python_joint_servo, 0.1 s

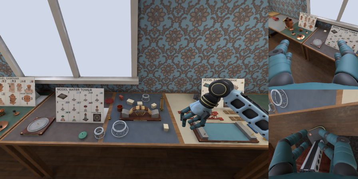R joints -23 69 38 116 91 -98 134, 377 -400 326, 15 27 -95, -44 -84 -31, 26, tips 19 -21 131, 19 21 131, -19 21 131, -19 -21 131. L joints -9 52 51 127 56 -73 102, 468 500 509, 91 16 -37, 17 -98 0, 112, tips 19 66 131, 19 -66 131, -19 -66 131, -19 66 131. Torso joints 790. Base. Head -20 33. Camera 133 -30 751, 79 -29 -54, -35 -94 0
right.servo_j([-0.395, 1.204, 0.663, 2.023, 1.596, -1.712, 2.336])
right.gripper.move(0.026)
right.move_thumb(0.019, -0.021, 0.131)
right.move_index(0.019, 0.021, 0.131)
right.move_middle(-0.019, 0.021, 0.131)
right.move_ring(-0.019, -0.021, 0.131)
left.servo_j([-0.165, 0.905, 0.886, 2.213, 0.973, -1.281, 1.779])
left.gripper.move(0.112)
left.move_thumb(0.019, 0.066, 0.131)
left.move_index(0.019, -0.066, 0.131)
left.move_middle(-0.019, -0.066, 0.131)
left.move_ring(-0.019, 0.066, 0.131)
torso.move(0.790)
base.move(0.000, 0.000, 0.000)
head.move(-0.352, 0.572)

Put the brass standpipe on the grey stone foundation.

right.servo_j([-0.394, 1.206, 0.662, 2.022, 1.597, -1.711, 2.336])
left.servo_j([-0.165, 0.906, 0.884, 2.212, 0.972, -1.281, 1.780])
base.move(0.051, -0.019, -0.013)
